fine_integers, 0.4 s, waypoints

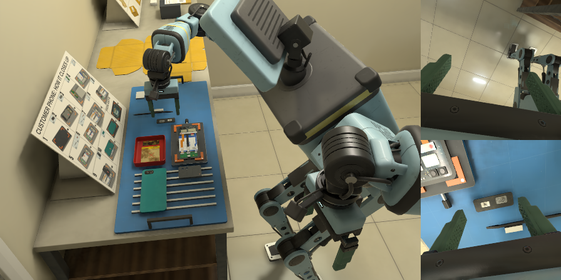R 474 -287 874, 0 0 -100, 98 -18 0, 77. L 279 425 1067, 0 0 -100, 0 -100 0, 110. Base. Camera 557 736 1662, -17 -72 -68, -96 27 -4
47366,-28684,87410,24111,20119,-45,7687,27894,42512,106685,-31414,12,-4,11000,0,0,0

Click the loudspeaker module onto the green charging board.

47644,-29176,87010,24137,20145,-75,7687,27888,42537,106662,-31410,8,6,11000,-3,-22,-1
